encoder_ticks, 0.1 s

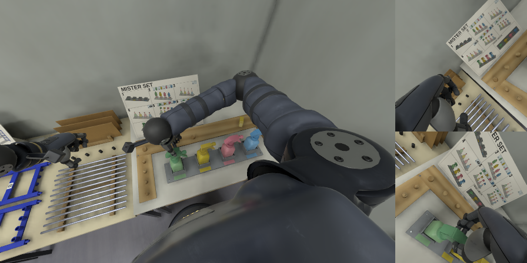R joints 71 28 -93 124 53 -104 102, 382 -87 206, -32 -12 -94, 93 -23 -29, 18, tips 16 29 124, 24 62 125, 6 61 125, -10 43 56, -22 42 51. L joints 79 64 -89 120 60 -53 36, 501 199 272, 0 0 -100, -88 48 0, 24, tips 16 -20 106, 17 -74 107, 6 -44 74, -10 -40 66, -21 -39 59. Torso joints 829. Base. Head -31 56. Camera 113 -38 728, 47 -29 -83, -52 -85 0
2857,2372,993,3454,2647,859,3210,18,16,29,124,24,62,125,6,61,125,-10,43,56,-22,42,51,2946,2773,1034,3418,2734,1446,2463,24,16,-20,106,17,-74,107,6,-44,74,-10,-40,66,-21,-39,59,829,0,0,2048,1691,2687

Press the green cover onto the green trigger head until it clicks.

2888,2350,930,3480,2612,853,3274,3,20,58,112,21,45,119,5,46,118,-10,43,56,-22,42,51,2945,2774,1034,3419,2733,1448,2463,24,16,-20,106,17,-74,107,6,-44,73,-10,-40,65,-21,-39,59,830,0,0,2048,1692,2687
